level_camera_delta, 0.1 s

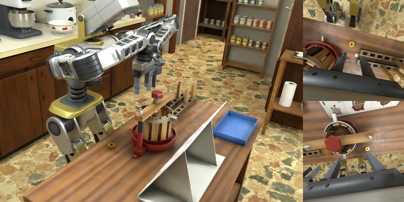R -6 488 1129, -1 100 0, -43 0 -90, 76. L 38 582 1366, 0 100 0, 50 0 86, 42. Base. Camera 764, 3 44 90, 100 -7 0

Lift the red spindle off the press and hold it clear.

R548495519500507499500 L500501500500500500500 B500500500
